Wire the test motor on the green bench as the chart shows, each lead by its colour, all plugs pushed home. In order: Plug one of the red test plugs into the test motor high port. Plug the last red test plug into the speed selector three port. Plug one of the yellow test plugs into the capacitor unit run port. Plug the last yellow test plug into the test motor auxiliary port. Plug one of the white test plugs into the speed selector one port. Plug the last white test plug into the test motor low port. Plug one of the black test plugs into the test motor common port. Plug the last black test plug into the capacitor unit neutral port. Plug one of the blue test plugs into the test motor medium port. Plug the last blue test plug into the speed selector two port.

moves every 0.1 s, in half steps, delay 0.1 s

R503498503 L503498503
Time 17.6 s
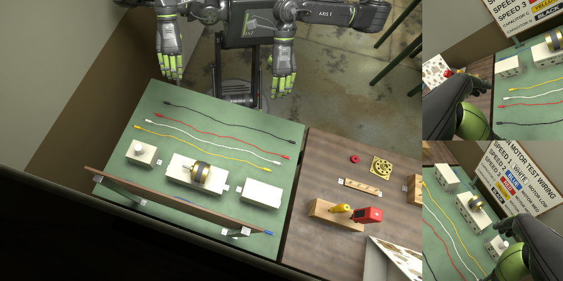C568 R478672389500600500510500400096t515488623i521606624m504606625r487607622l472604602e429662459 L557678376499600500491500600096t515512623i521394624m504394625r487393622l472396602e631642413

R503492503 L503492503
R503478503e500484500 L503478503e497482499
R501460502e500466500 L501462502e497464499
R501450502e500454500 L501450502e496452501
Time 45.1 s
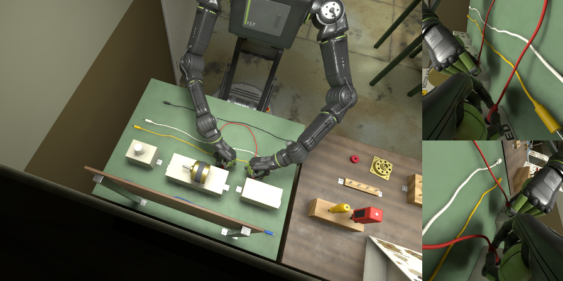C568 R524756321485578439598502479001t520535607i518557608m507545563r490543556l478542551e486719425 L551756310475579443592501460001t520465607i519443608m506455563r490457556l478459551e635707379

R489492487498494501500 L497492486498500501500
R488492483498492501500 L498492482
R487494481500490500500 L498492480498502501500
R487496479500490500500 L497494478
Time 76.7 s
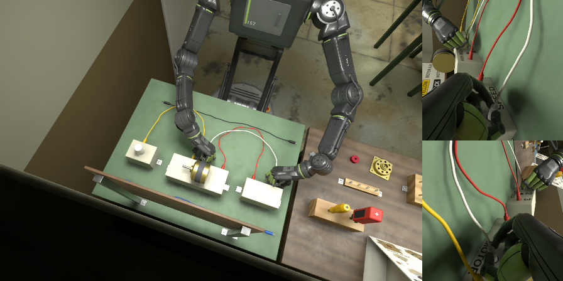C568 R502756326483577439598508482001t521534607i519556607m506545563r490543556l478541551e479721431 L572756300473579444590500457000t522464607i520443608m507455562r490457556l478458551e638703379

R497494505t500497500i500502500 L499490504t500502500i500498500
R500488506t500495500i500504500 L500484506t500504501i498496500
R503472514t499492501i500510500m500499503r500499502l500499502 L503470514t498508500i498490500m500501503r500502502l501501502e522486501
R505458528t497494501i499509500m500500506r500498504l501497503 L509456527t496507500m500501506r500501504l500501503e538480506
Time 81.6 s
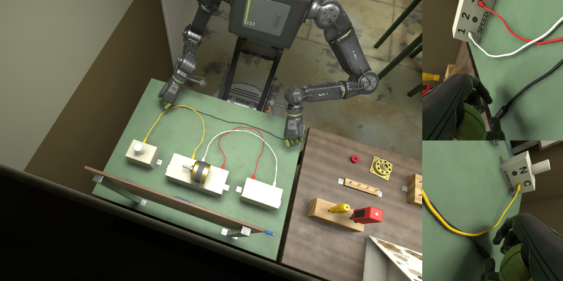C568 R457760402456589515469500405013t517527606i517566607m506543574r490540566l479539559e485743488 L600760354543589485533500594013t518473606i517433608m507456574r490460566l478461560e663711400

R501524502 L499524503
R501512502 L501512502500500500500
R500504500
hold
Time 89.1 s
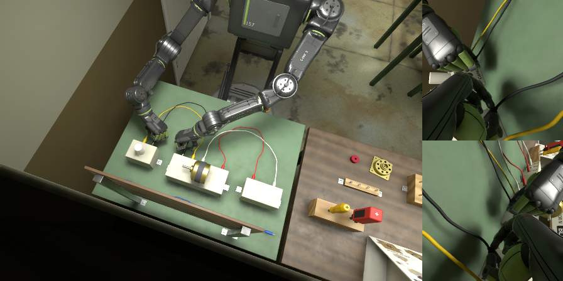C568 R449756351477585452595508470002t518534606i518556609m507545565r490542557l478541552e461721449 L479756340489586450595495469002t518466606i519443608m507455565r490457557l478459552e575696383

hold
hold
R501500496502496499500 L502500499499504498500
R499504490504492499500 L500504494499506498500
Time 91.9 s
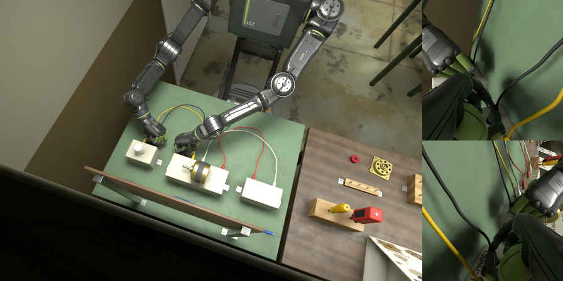C568 R448756345481578441598508480001t520535607i518556608m507545563r490543556l478542551e462719444 L477756335478578442590493458001t522465607i519444608m507455563r490457556l478458551e572698386

R494490481498496501500 L505496471498508501500
R494490481498498501500 L504498473500508500500
Rt497523484 L506498479498504501500t498478485
hold
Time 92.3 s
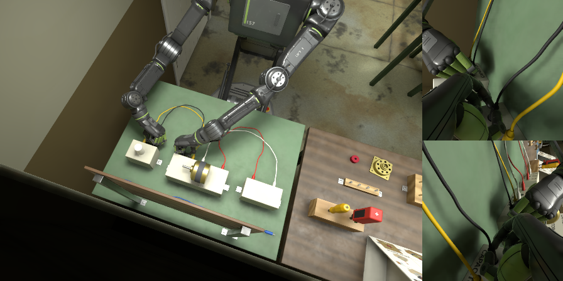C568 R448755345483578440598508482000t522535607i518556608m507545563r490543556l478542551e462717441 L476756333475578443588494452000t524465606i519444608m507455563r490457556l478458551e565695390

R494492483t499523485
hold
R495492485498500501500
R496492489
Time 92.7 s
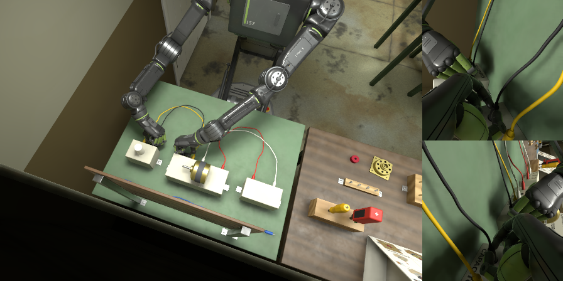C568 R448755344483578440598508482000t523535607i518556608m507545563r490543556l478542551e462716441 L476756333475578443588494452001t524465606i519444608m507455563r490457556l478458551e565695389

hold
R497492491t499518489i504483489 L510498484t498483490i503516490
R499492496t499506497i501493497 L506496494t499494497i501506497
R499494503t500499500i500501500 L502496506t500501500i500499500e525500481
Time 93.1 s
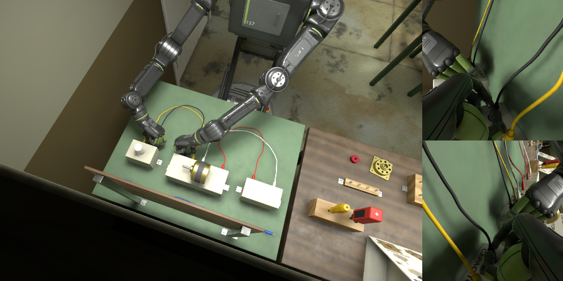C568 R448755344483578440598508483000t523535607i518556608m507545563r490543556l478542551e462717441 L476756333475578443588494453001t524465606i519444608m507455563r490457556l478458551e567696388

R499490504t500497500i500503500 L503492509t500503500i499497500e522496482
R502484506t500495500i499505500 L504486511t500506501i499495500e516496486
R508470516t497490501i498511499m500499505r500498503l501498502 L506470517t496509500i498490500m500501505r500502504l500502504e529492478
R509460527500502500500t496494501i499508499m500498507r500499503l500499503 L514456525t495505500i499492500m500502507r500501503l500501503
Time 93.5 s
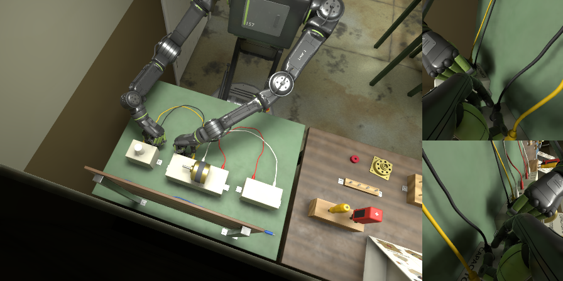C568 R448753344483578440598508482010t522529607i518563608m507544564r490543557l478542551e461718444 L476753334475578442588493453009t524471607i518438608m507456564r490457557l478459552e573695383

R508456529502512499500t496498499m500498507r500498506l501498505 L544456519502488499500t495502500m500501507r500502506l501502506e570488456
R507462527504524499500t497501499m500500506r500499503l500499503 L571462510504474501500t497499500i500499500m500500506r500501504l501501504e587492457
R507466527505532496500r500500502l501498503 L588464505506468500500r500500504l500500503
R504464530505534496500m500501503r500500502l501499503 L592462505506464500500t499500500r500500502l500500502
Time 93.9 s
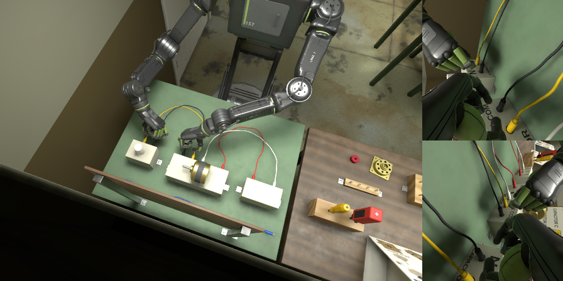C568 R449745351475579445594508467013t518527607i517567608m507543573r490541562l478539556e459721451 L489745337483579441594494466013t518473607i517433608m507457573r490459563l478461557e591692374

R502462533503536497500 L596462504508462499500t499500500r500500502
R504460530503536495500r500500502 L594460503509462501500m500500501r500500502
R500460525504536494500r500500502l500500501 L594462496507462502500r500500502l501500501
R499462517504536494500 L593462488506462500500r500501501
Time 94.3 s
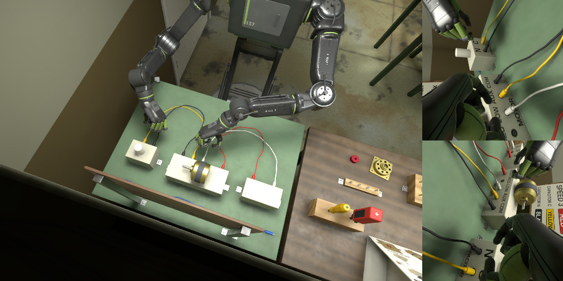C568 R448737358464582455582506444014t517527607i517567608m507544574r490541564l479539559e458723458 L509737337499582442600497493013t518473607i517433608m507457574r490459565l478461559e609691370

R497462509503536495500 L590462479506462500500
R494462502503536495500r500499501 L587462471507462502500
R493460498504536494500 L584462468507462502500
R492460496504536494500 L584462468507462502500e544478498
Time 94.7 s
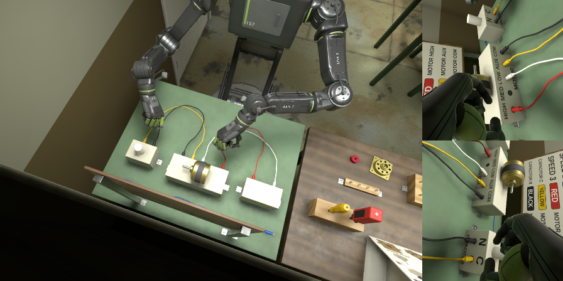C568 R446730359457584468564504424014t517527607i517567608m507544574r490540566l479539559e458722456 L528729331513585448598498520013t518473607i517433608m507457574r490460566l479461559e621689369

R492460496503536495500 L584462468505462503500e544478500
R493460498501534496500 L585460465505462503500e540478501
R493460498501534496500 L585460465505462503500
R491460497503536495500e513488462 L586460467505464503500
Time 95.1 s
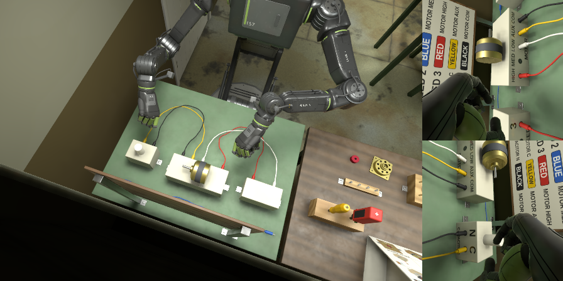C568 R444722358453586481542503410014t517527607i517567608m507544574r490540566l479539559e459720450 L546721323524587457589499546013t518473607i517433608m507457574r490460566l479461559e631684370

R491460497501536496500 L586462467506464504500
R491460499501536496500 L586462467504462505500
R491460499500536494500 L584462468503462503500
R491460499500536494500 L584460468503464503500
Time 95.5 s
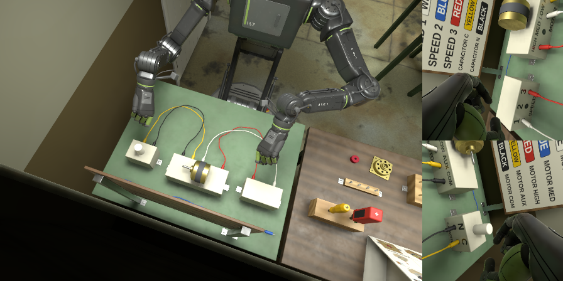C568 R441713358454588494517502401014t517527607i517567608m507544574r490540566l479539559e461716442 L565714316532589467573499569013t518473607i517433608m507457574r490460566l479461559e639681371

R491464499499532496500 L578462470502466506500
R493468498499530496500 L569468473501470504500e521482506
R494474500499524496500 L556474479501474502500e514484504
R494480500499518498500 L541478484501480502500e509490503
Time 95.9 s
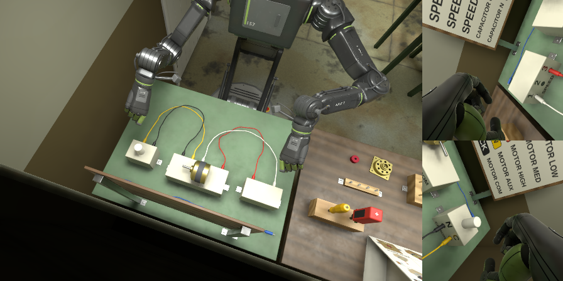C568 R440707358457590503494501400014t517527607i517567608m507544574r490540566l479539559e462712436 L580707310535591476555500583013t518473607i517433608m507457574r490460566l479461559e645677373

R496488501500510500500 L525488492e504492501
L510494499500496500500e500498500
Le497500499
hold
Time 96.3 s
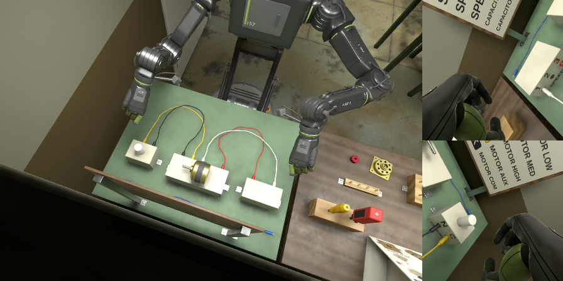C568 R439705357457590505490501401014t517527607i517567608m507544574r490540566l479539559e463711435 L583706308535591479551500586013t518473607i517433608m507457574r490460566l479461559e646676373

hold
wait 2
L499498503
L497498503
R499500503
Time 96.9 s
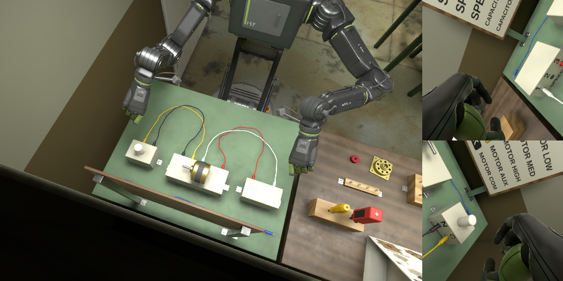C568 R439706357457590505490501400014t517527607i517567608m507544574r490540566l479539559e463711435 L583706308536591478551500586013t518473607i517433608m507457574r490460566l479461559e646676373

hold
L501498502
hold
B501500500
B508500500
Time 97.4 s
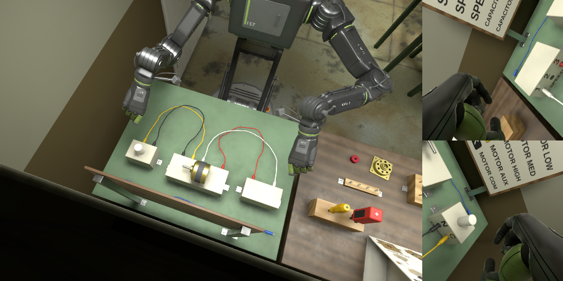C568 R439706357457590505490501400014t517527607i517567608m507544574r490540566l479539559e463711435 L583706308536591478551500586013t518473607i517433608m507457574r490460566l479461559e645676373

B519500500
R499500496 B531500500
B539500500
B544500499
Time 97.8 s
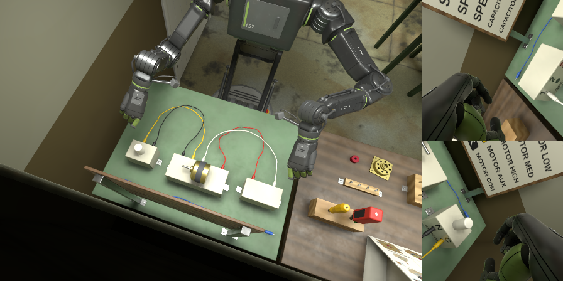C568 R436705350457590505490501400014t517527607i517567608m507544574r490540566l479539559e459711424 L580705300535591478551501586013t518473607i517433608m507457574r490460566l479461559e641676362

B544500499
B539500500
B529500500
B518500500
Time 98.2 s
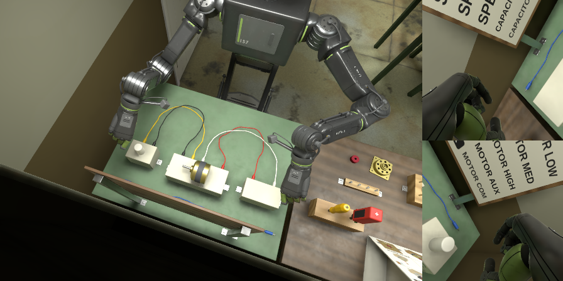C568 R430706331457590506490501401014t517527607i517567608m507544574r490540566l479539559e453711409 L573707282536591479551500586013t518473607i517433608m507457574r490460566l479461559e636676346

hold
hold
hold
hold
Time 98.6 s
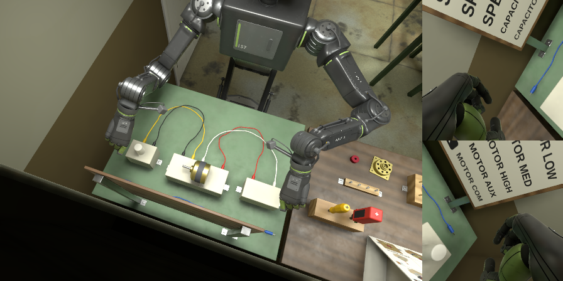C568 R429705330457590505490501401014t517527607i517567608m507544574r490540566l479539559e453711407 L573705281535591478551501586013t518473607i517433608m507457574r490460566l479461559e636676345

hold
hold
hold
hold
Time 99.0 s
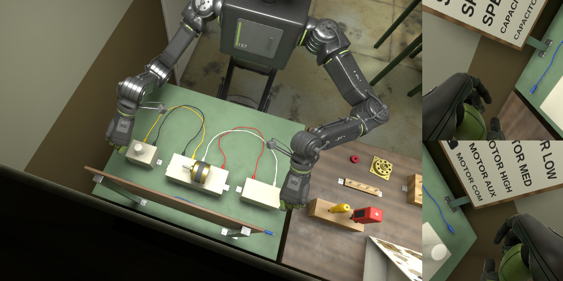C568 R429706329457590505490501401014t517527607i517567608m507544574r490540566l479539559e453711407 L572706280536591479551500586013t518473607i517433608m507457574r490460566l479461559e636676345

hold
hold
R501502502 L501502502
R500514500e501514497 L500514500e496516499
